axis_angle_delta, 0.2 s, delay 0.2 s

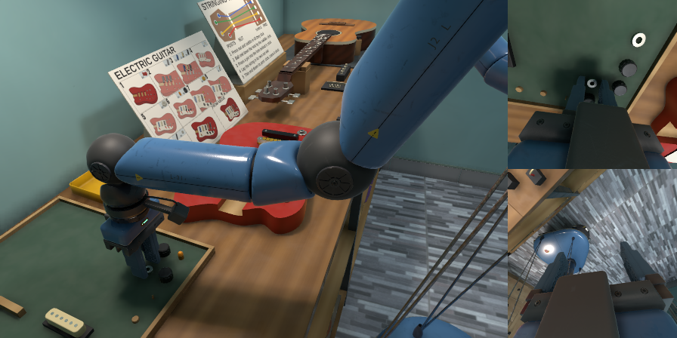R 357 -382 118, 0 0 -100, -5 -100 0, 94. L 484 465 32, 0 0 -100, 37 -93 0, 27. Base. Camera 8 630 529, 61 -57 -55, -70 -71 -4

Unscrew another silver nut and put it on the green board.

right position: 0.0 0.0 0.0
left position: -0.1 -2.9 6.0; rotation: 0.00 0.00 -1.00 13.5
base: 0.0 0.0 0.0
